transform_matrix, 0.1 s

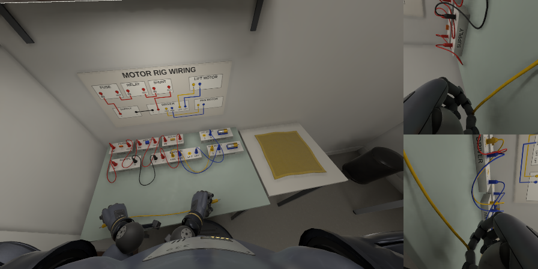R 258 -48 42, 15 -68 -72, 98 22 0, 0, tips 18 39 107, 20 52 108, 6 44 66, -10 41 59, -22 41 53. L 202 354 40, -23 66 -72, -94 -33 0, 0, tips 18 -40 107, 19 -52 109, 7 -44 64, -10 -41 57, -22 -41 52. Base. Camera 125 -3 676, 62 -2 -78, -4 -100 0
right matrix: -0.162 0.975 0.152 0.258 0.701 0.222 -0.677 -0.048 -0.694 -0.003 -0.720 0.042; gripper: 0.000; thumb: 0.018 0.039 0.107; index: 0.020 0.052 0.108; middle: 0.006 0.044 0.066; ring: -0.010 0.041 0.059; little: -0.022 0.041 0.053
left matrix: 0.235 -0.944 -0.230 0.202 -0.676 -0.329 0.660 0.354 -0.699 0.001 -0.715 0.040; gripper: 0.000; thumb: 0.018 -0.040 0.107; index: 0.019 -0.052 0.109; middle: 0.007 -0.044 0.064; ring: -0.010 -0.041 0.057; little: -0.022 -0.041 0.052
base: 0.000 0.000 0.000

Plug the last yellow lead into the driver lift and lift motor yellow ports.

right matrix: -0.183 0.973 0.140 0.272 0.753 0.231 -0.617 -0.048 -0.632 -0.008 -0.775 0.052; thumb: 0.019 0.047 0.102; index: 0.021 0.045 0.104; middle: 0.006 0.044 0.065; ring: -0.010 0.042 0.057; little: -0.022 0.042 0.051
left matrix: 0.215 -0.953 -0.215 0.231 -0.723 -0.303 0.620 0.342 -0.656 0.023 -0.754 0.053; thumb: 0.020 -0.056 0.096; index: 0.022 -0.036 0.097; middle: 0.007 -0.045 0.064; ring: -0.010 -0.042 0.056; little: -0.021 -0.041 0.052
